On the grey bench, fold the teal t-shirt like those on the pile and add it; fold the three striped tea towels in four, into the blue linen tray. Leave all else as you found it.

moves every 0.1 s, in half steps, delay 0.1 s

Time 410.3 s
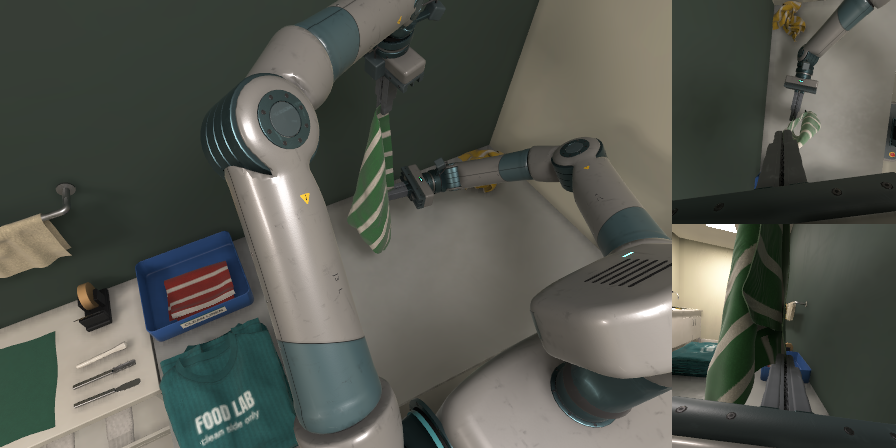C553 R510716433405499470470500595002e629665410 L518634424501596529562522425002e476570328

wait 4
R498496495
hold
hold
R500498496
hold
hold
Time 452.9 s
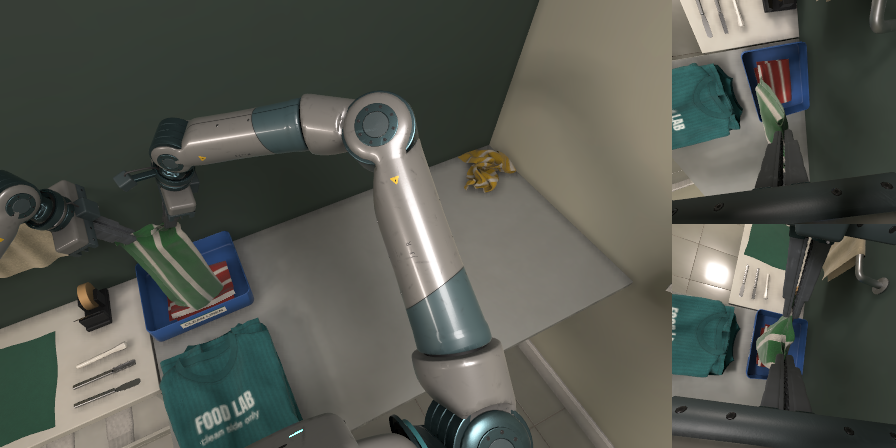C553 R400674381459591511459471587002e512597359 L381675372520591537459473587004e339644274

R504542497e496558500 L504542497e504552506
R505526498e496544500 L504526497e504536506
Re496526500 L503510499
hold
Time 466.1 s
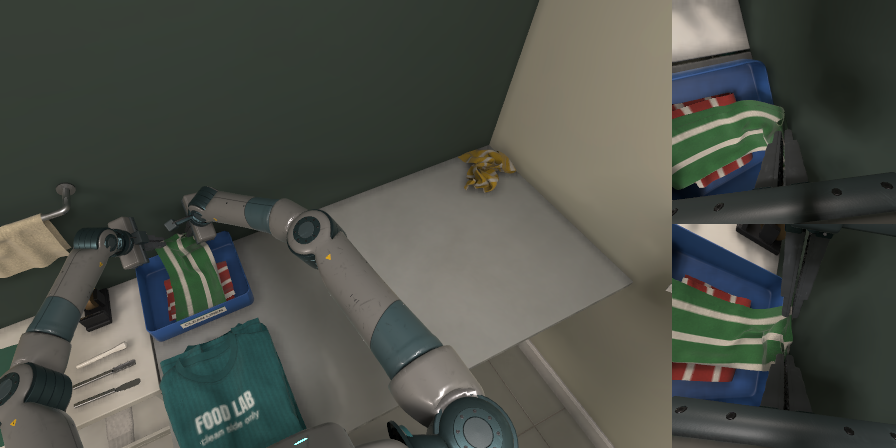C553 R378742425450582529464450578002e484666362 L360742417510582557463450578004e356685293

hold
R506504496 L504504495
R506512492 L506512492
R509524486500500500500 L509526486499500502500
R511534481498500499500 L511534481497500501500
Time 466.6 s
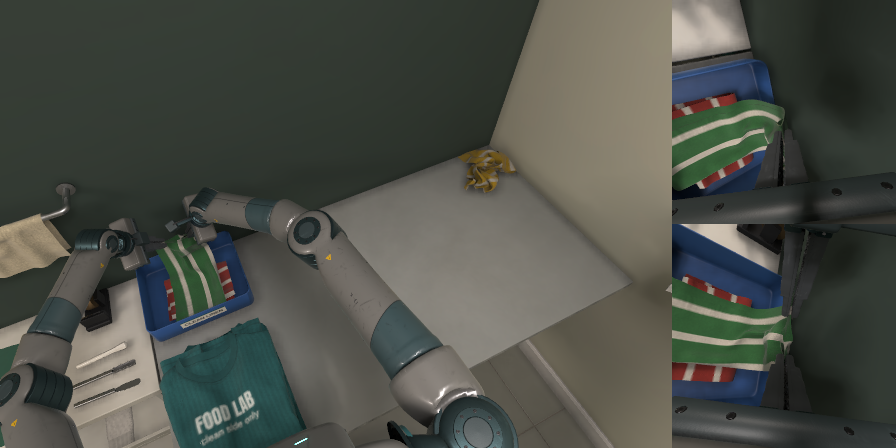C553 R379744425450582529464450579002e484667362 L360744416510582557463450578004e356686292

R515540474496500498500 L514540476
R516540470495500497500 L515540472496500498500
R518538466495500497500 L517538468495500497500
R520534463495500497500e503508504 L520536463493500497500
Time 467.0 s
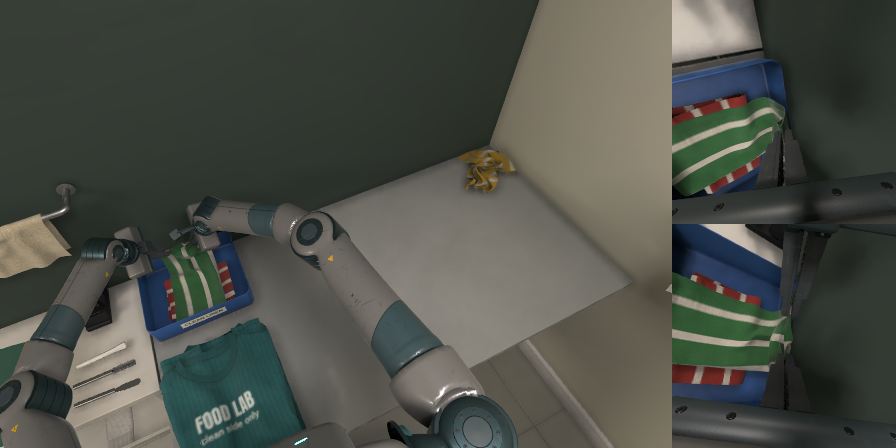C553 R380750422451583527463452580002e485669363 L362750413510583555463452579004e355689290

R523532460493500497500 L521534461493500497500
R523528460493500497500 L521530459493502497500
R523528456493500497500 L522528457493502497500
R523528456493500497500 L523526456493502497500
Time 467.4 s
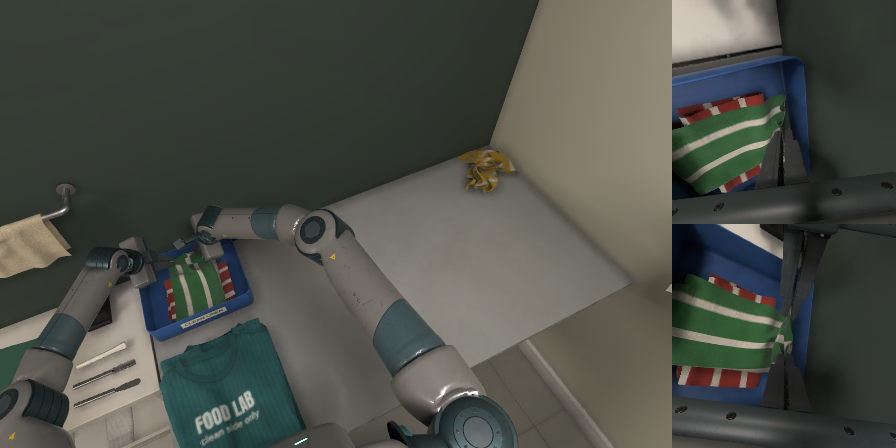C553 R383756416453585524462456581002e487668364 L364756407512585552462455581004e354692287

R524526454493500497500 L523524456493500497500
R524522454493500497500 L521522455493500497500
R524520454493500497500 L523520456493500497500
R524518454493500497500 L524520454493500497500
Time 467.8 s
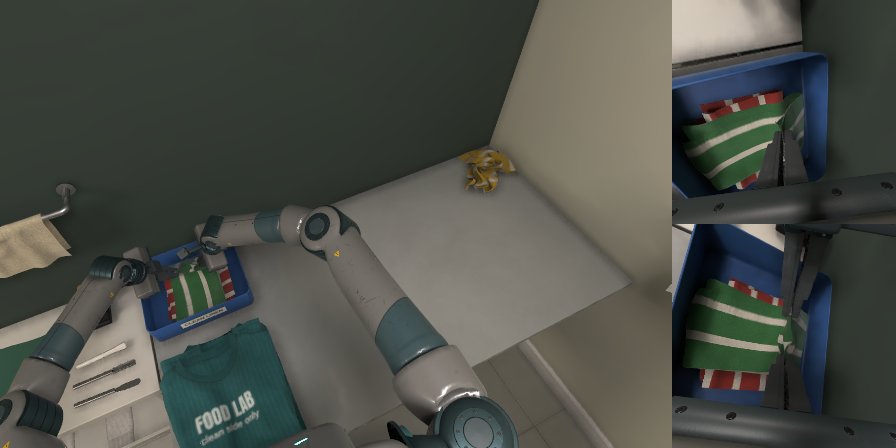C553 R386761409454586521461460583002e490667366 L368761400513586549461459583004e351694283

R524518454493500497500 L524520454493500497500
R525518452493500497500 L525520452493500497500
R525520452491500496500 L525518452490500498500
R525518452491500496500 L523518451490502498500
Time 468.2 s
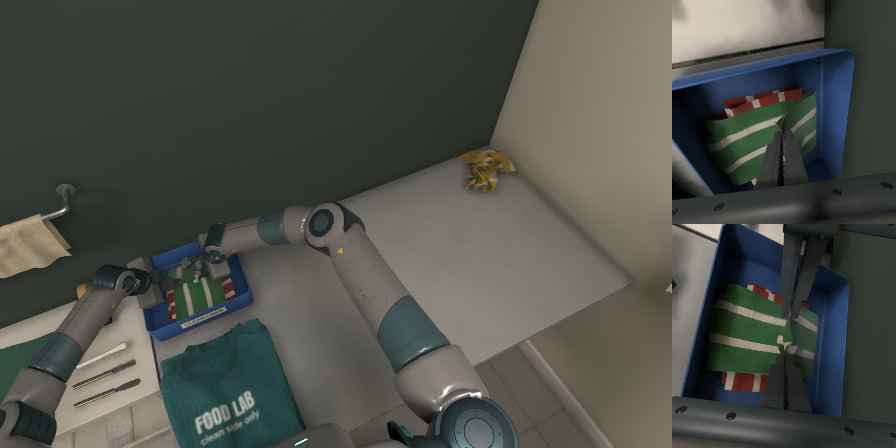C553 R389764402456588517460464584002e492665367 L371764393515588545460463584004e349695279

R525518452491500496500 L525516452489502495500
R525516452491500496500 L525516452491502496500
R526516450491500496500 L525514452491500496500
R525514452 L522514453493500497500
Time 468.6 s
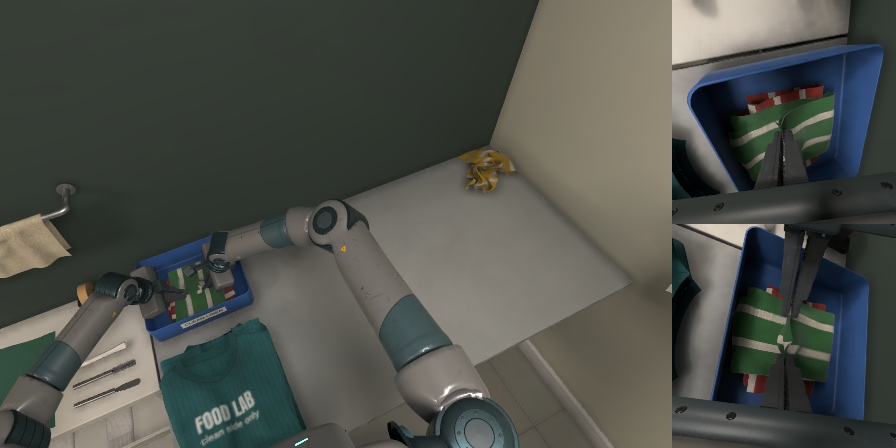C553 R393767394458590513460469586002e494665368 L374767386517590540460469586004e347697275

R522510457495500497500 L521510459495500497500
R518506466 L517508468
R512502479 L512504479
hold
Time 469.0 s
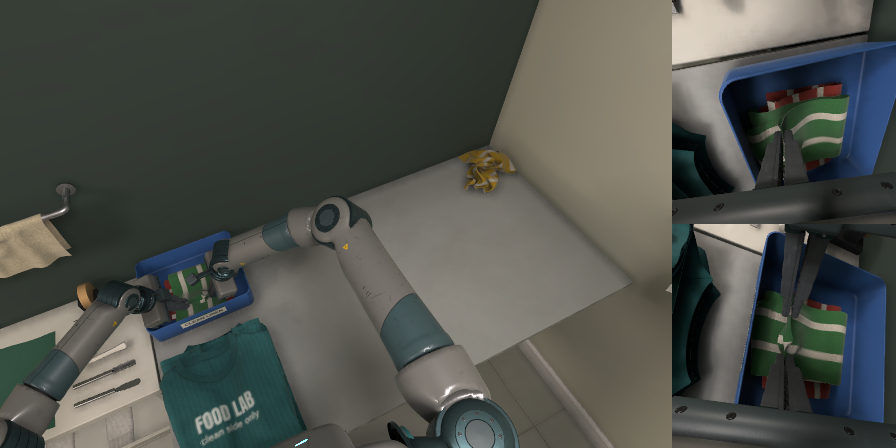C553 R396769388459591510459472587002e496663369 L377769379518591538460472587004e345698272

L504498495
hold
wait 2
R504498495500500500516 L504496497500500500514
R505498494500500500523 L504498495500500500522
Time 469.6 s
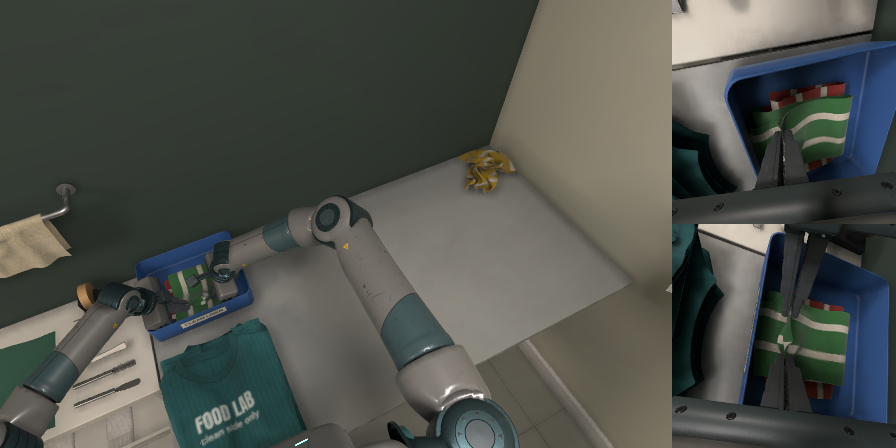C553 R396769387459591510459472587002e496663369 L378770379518591538460472587004e345698271

R506498492 L506498492
R507496490 L508498488
R509492486 L507492486
R509486486 L507486486
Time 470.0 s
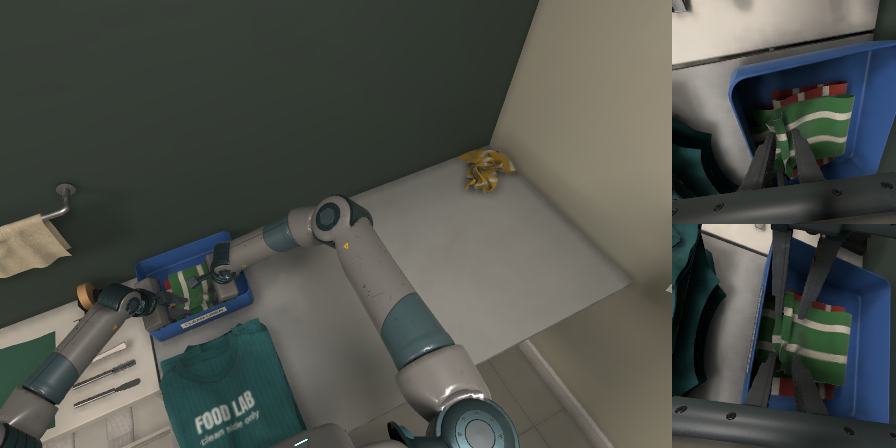C553 R397769386459591510459472587025e496662369 L378770378518591538460472587026e344698270

R508476488496502498500e511506505 L505476489496500498500
R506466492493502497500 L503464493492500498500
R508450497492502494500 L498448495489500499500
R510436502494502493504 L495432497490498502503
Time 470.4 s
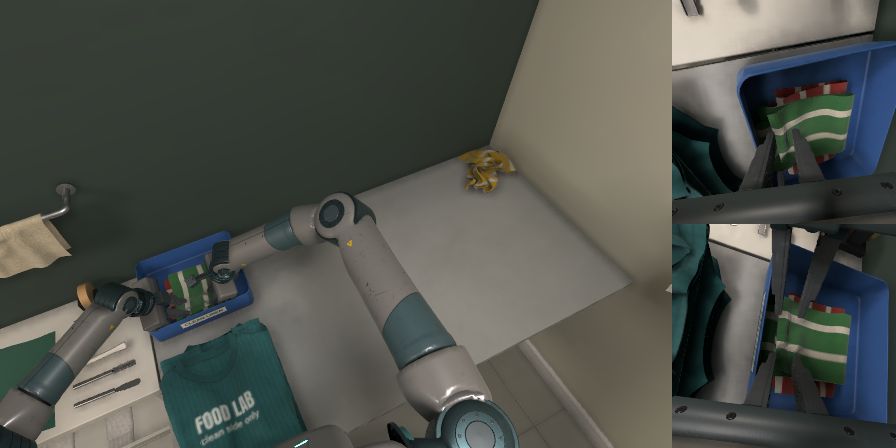C553 R398766385461591509460474588025e498661370 L379766376519591536459474588026e343697269

R514424507499502493500 L486422496493498506500
R521420512504502491500 L479420492496498509504
R529420514507502490500 L474422490497498512500
R534424516510502489505 L474424490498496514503
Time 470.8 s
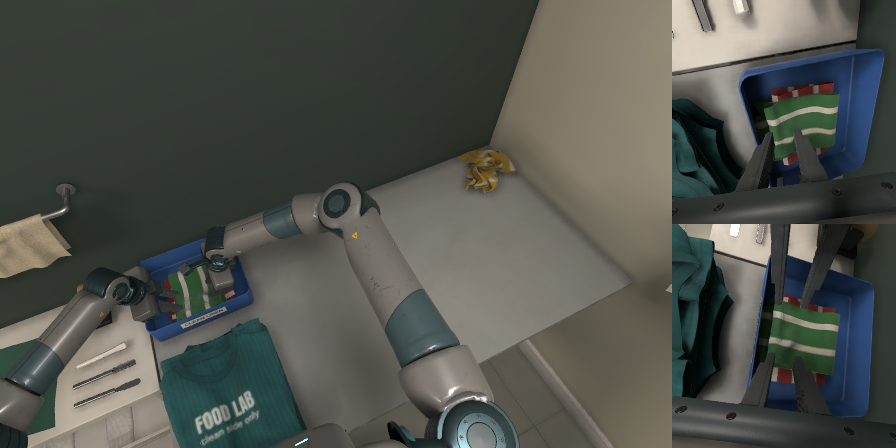C553 R400755386465593509460476588029e499655370 L376754375516593532459476588031e342690271

R540426519510504489500 L475428488498496514500
R548430520512504488500 L476430486499496515500
R554434521512504488500 L475432484499496517500
R559438519512504488504 L475436482499496517505
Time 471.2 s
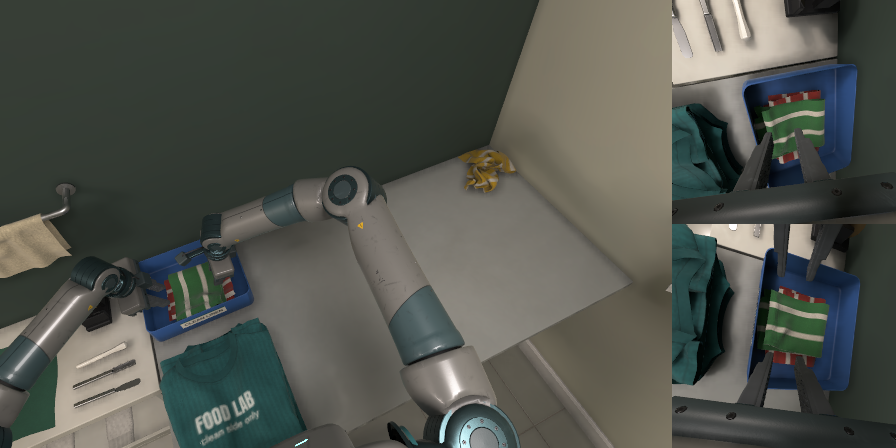C553 R406743390471594515459474588034e502644370 L371743374508594532459474587034e340683271

R564442519511504490500e526442497 L478440481499496517500e493458501
R566448520511504490500 L481448480499496515500
R560456517509504491500 L484456482499496513500
R549468512506504492500 L488468483499496511500
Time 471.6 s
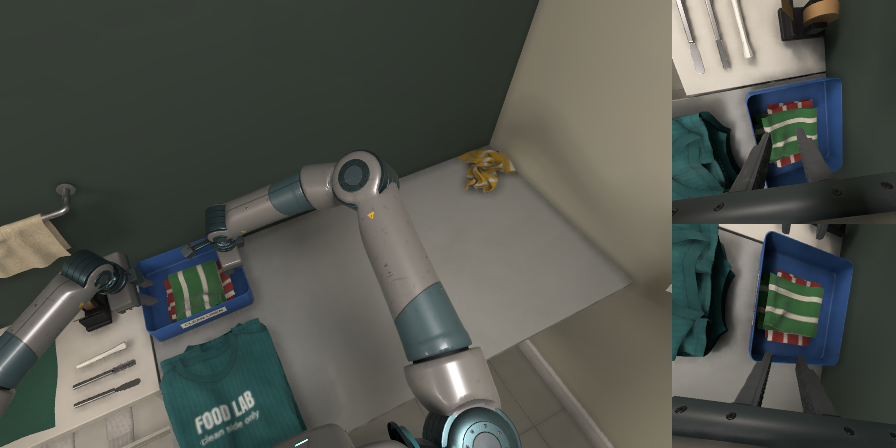C553 R415734393476595522460470587038e507633369 L367734371499595532460470587039e338677270

R532480506 L494480490
L496490494
hold
hold
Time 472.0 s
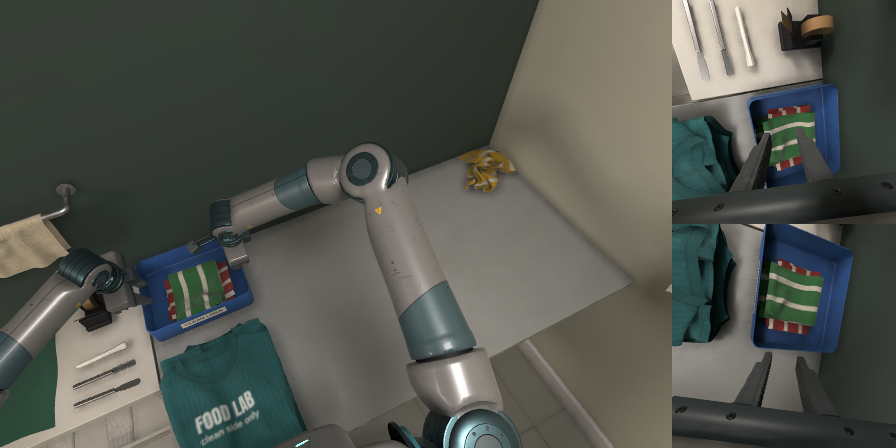C553 R420731394479595524460470587038e510629369 L366731369495595531460469586039e337674269

hold
hold
B500498500
B500490500
B500479500
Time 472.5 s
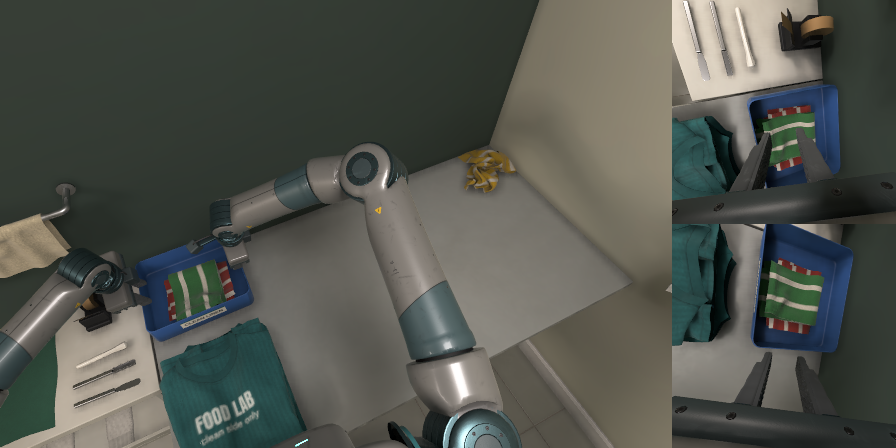C553 R420731394480595524460470587038e511629369 L366731369495595531460469586039e337674269

B501467500
B501457500
L510496502 B501448500
B501441500
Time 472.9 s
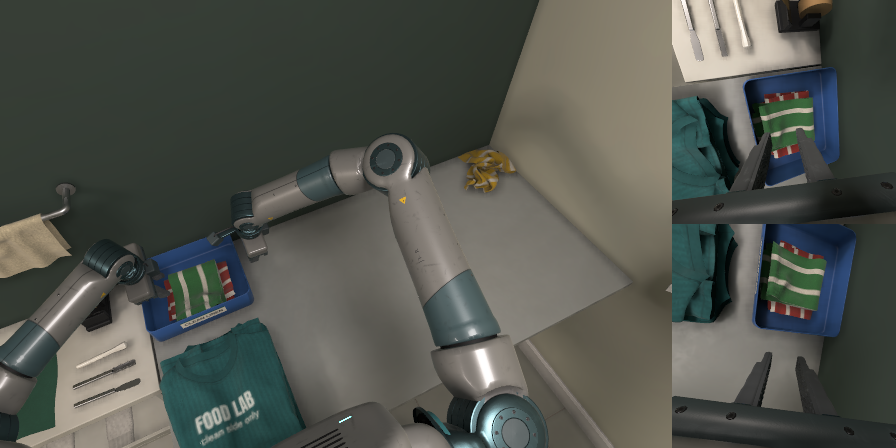C553 R433731401480595524460470587038e522629375 L379731376495595531460469586039e348674275

B501435499
R500498496 B501431499
B501430499
B501430500
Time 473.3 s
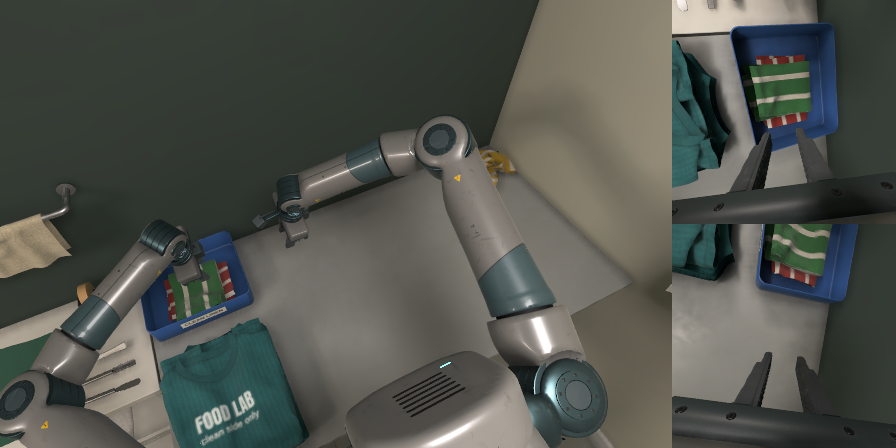C553 R458731413480595524460470587038e545629386 L403731388495595531460469586039e371674287

B501431499
B501434499
B501440499
B501448500
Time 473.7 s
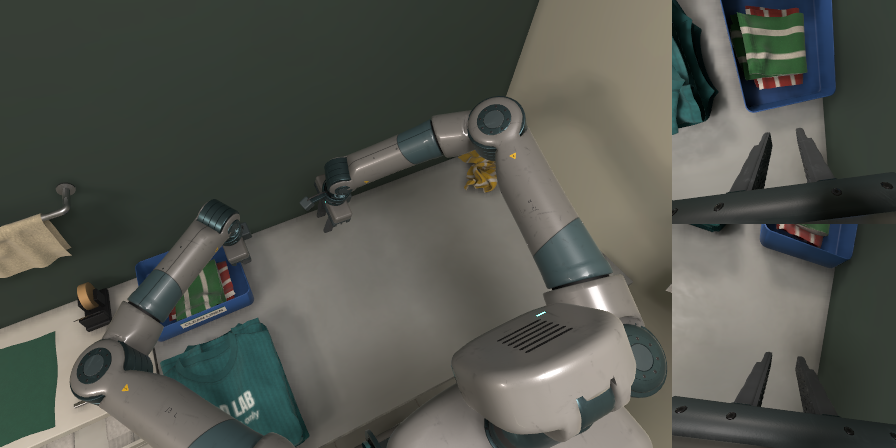C553 R483731425479595524461470587038e570629398 L429731400495595531460469586039e397674299

B500457500
B500466500
B500477500
B501488500
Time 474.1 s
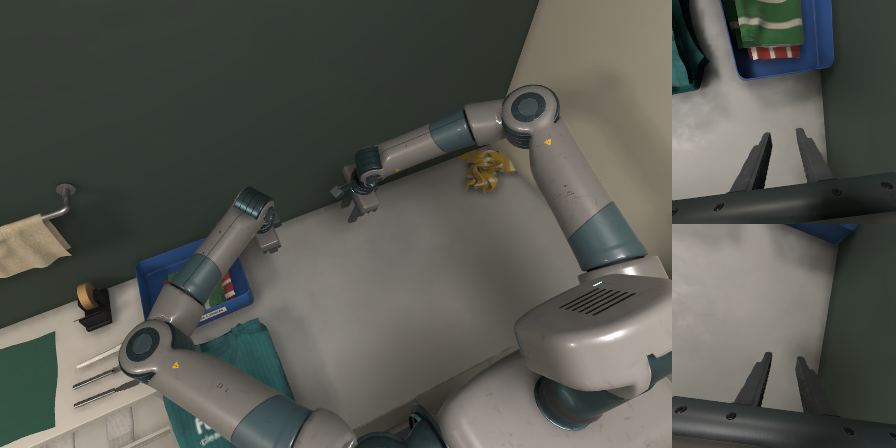C553 R499731433479595524461470587038e587629406 L445731408494595531460469586039e414674307

hold
hold
hold
hold
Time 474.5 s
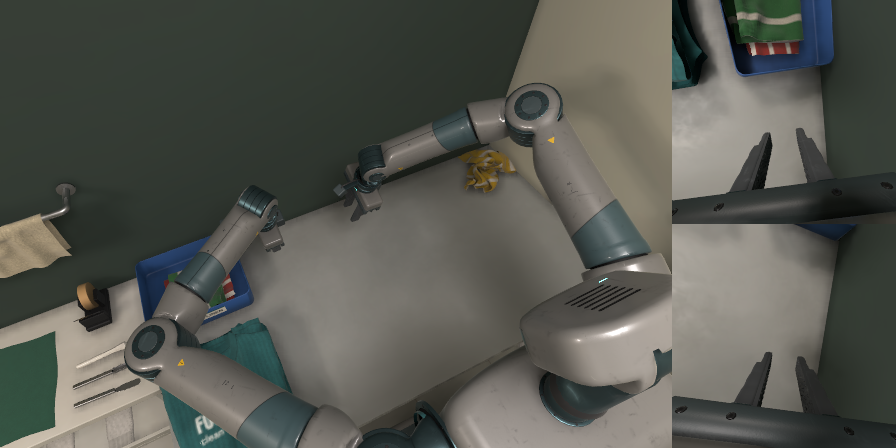C553 R500731433480595524460470587038e590629408 L445731409495595531460469586039e416674309

hold
hold
hold
hold
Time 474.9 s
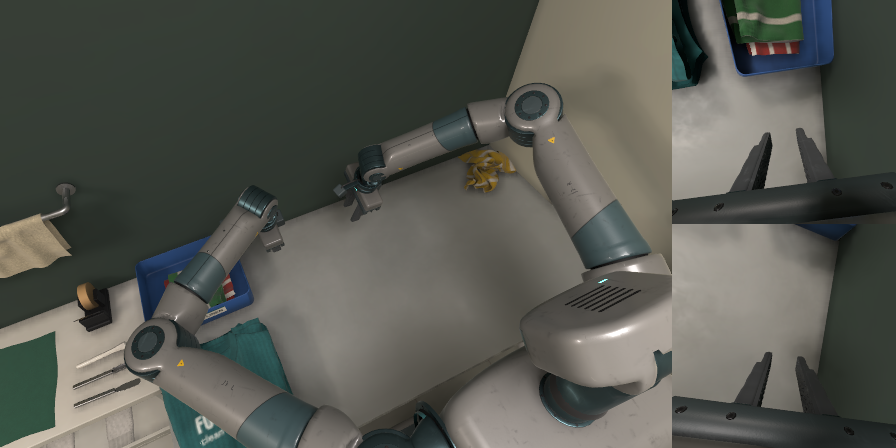C553 R500731433480595524461470587038e590629408 L446731409495595531460469586039e416674309

hold
R519498507501500498500
R541500517502500496500
R571502533505502494500
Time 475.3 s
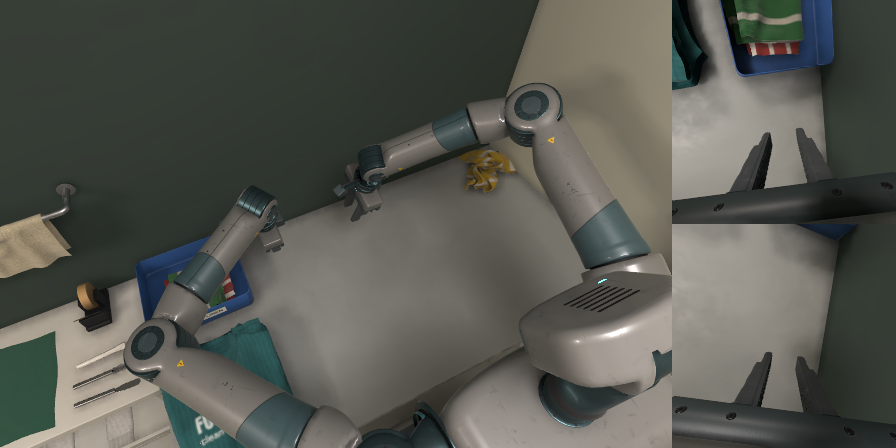C553 R501731434480595524460470587038e590629408 L445731408495595531460469586039e416674309

R592506543506502492500e565518521
R606508552507502490500e576522522
R613510555505502489500e578522521
R613512555505502489500e577526518
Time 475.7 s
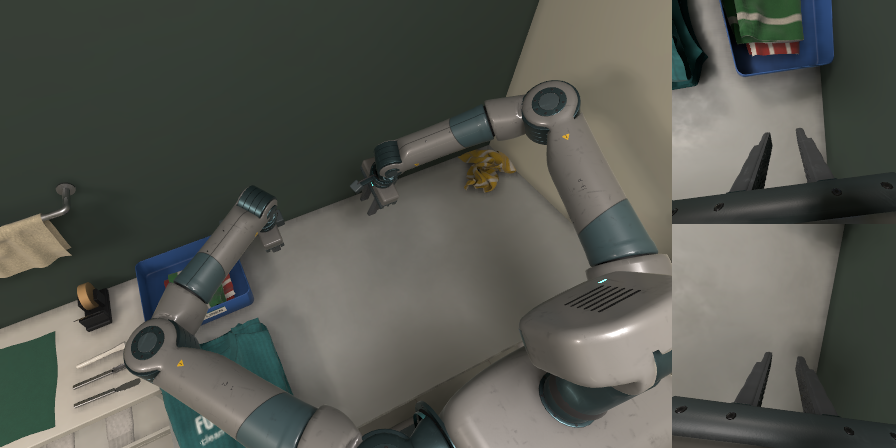C553 R515732441484595527460469586038e599630410 L445731408495595531460469586039e416674309

R613514555507502490500e577532518
R612518554508502488500e575532515
R611518556508502488500e567530512
R608518557508502488500e570540511
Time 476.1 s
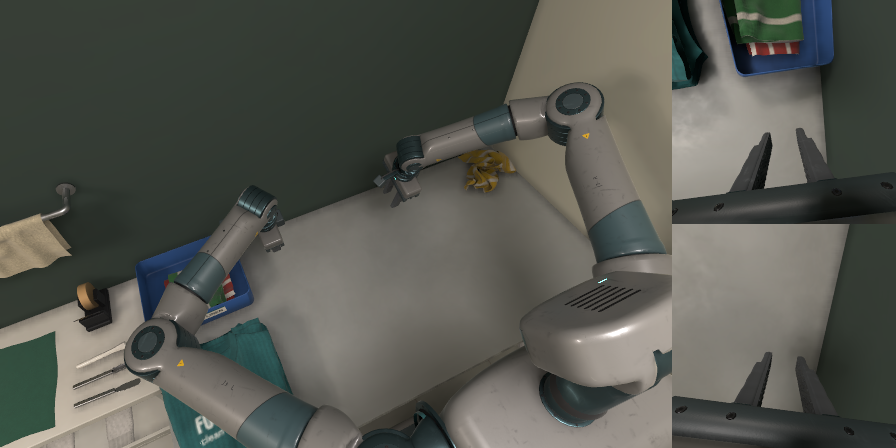C553 R532735450490595530459468585038e613633413 L445731408495595531460469586039e416674309

R610520558508504488500e566540509
R610522558506504487500
R610522558506504487500e565538504
R608522557507502490500e563542503
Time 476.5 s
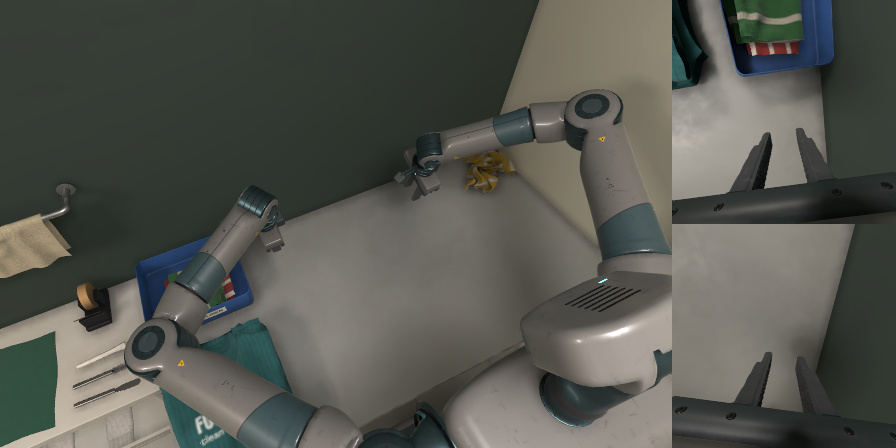C553 R550738460497594534458468585038e625638414 L446731409495595531460469586039e416674309

R606524556507502490500e562540500
R607526559507502490500
R605530560508502488500
R603534559508502488500e543540498
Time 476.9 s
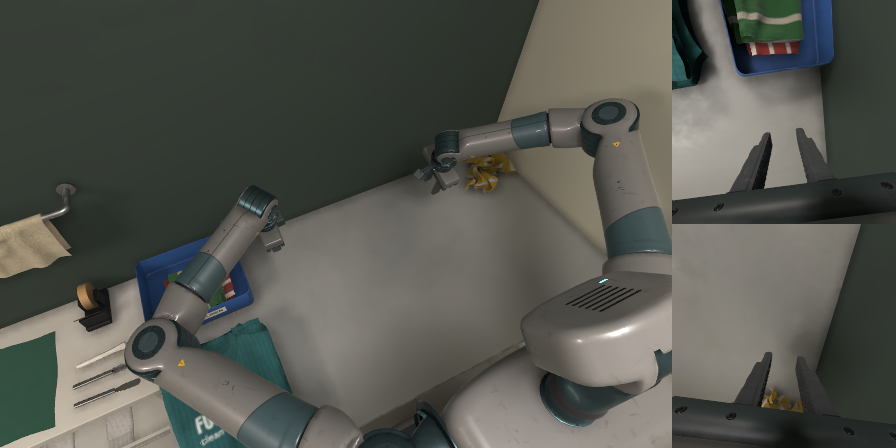C553 R567743469503593537457468584038e636644414 L446731409495595531460469586039e416674309

R600536560508502488500e540552499
R600538560507502490500
R600540560507502490500
R598542559507502490500
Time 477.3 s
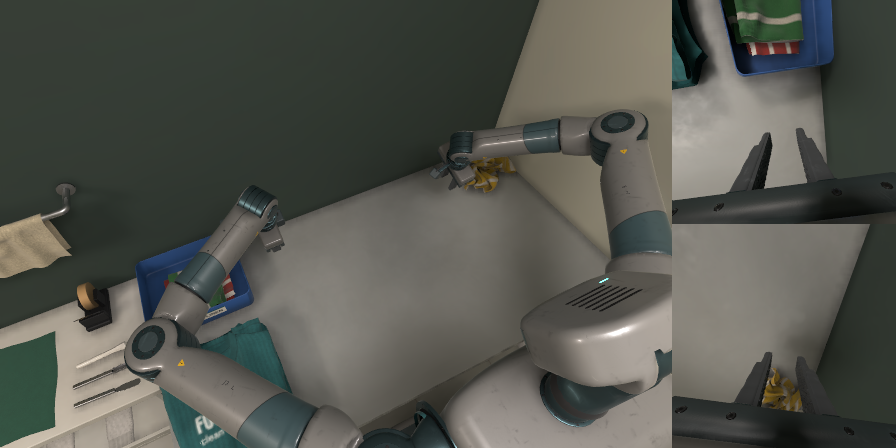C553 R583749479509591540456467584038e644650414 L446731409495595531460469586039e416674309

R594542559508502488500
R581538549507502490500
R563528540506502492500
R540516523
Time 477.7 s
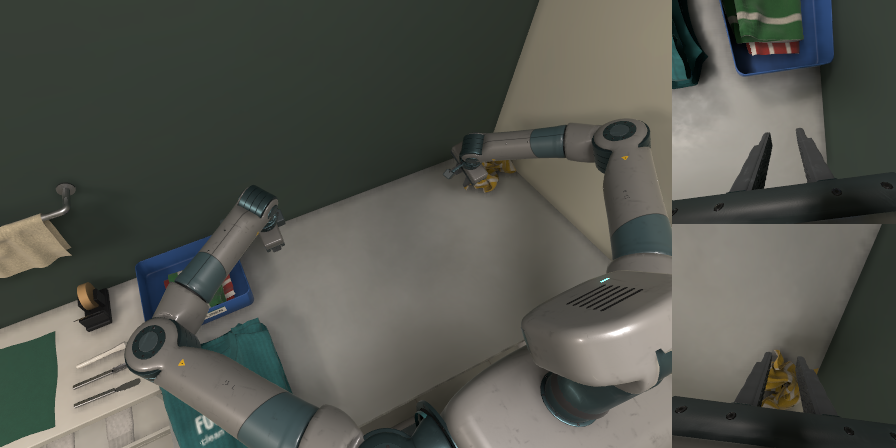C553 R597756489514589543455467583038e648656413 L446731409495595531460469586039e416674309

hold
hold
hold
hold
hold
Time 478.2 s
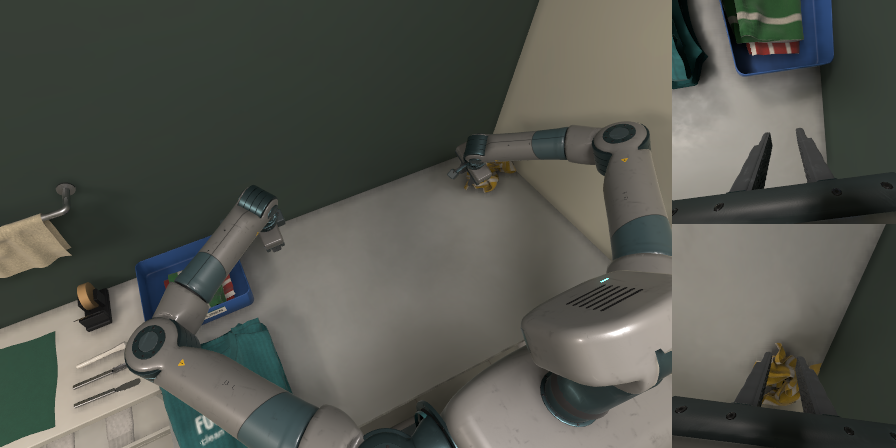C553 R601757491516588544455467583038e649657413 L446731409495595531460469586039e416674309

hold
R499498497
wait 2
R504504502497500501500
R512510508
R519522516492500503500
R526530519489500504497
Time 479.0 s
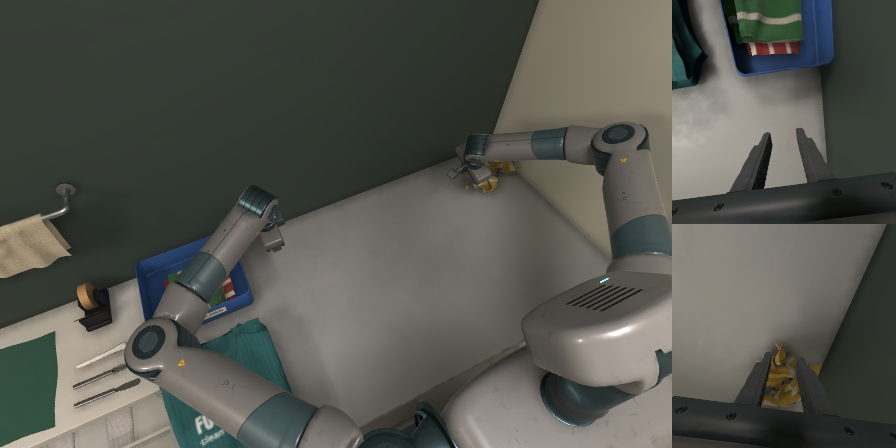C553 R601758492516589543455467583038e648658413 L446731409495595531460469586039e416674309

R528536524489500506500
R527540523489500506500
R523546522
R517548521495500502500
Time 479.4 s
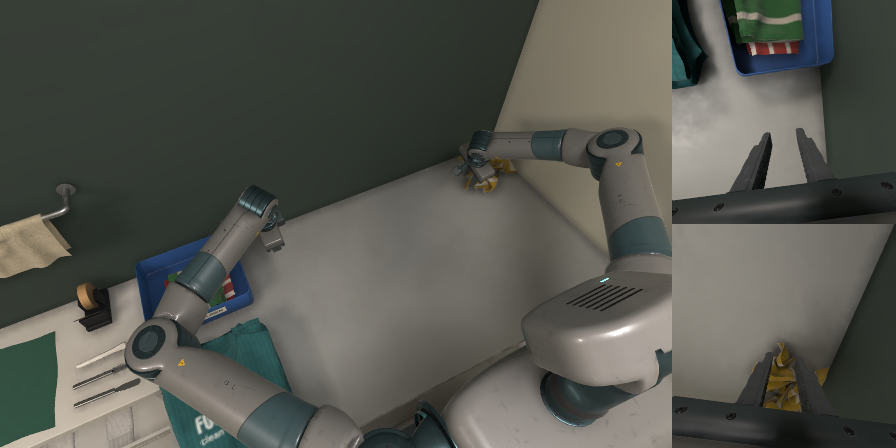C553 R605764495513592538456472585035e647662413 L446731409495595531460469586039e416674309

R513550519
R509550518
R505544513
R502534510
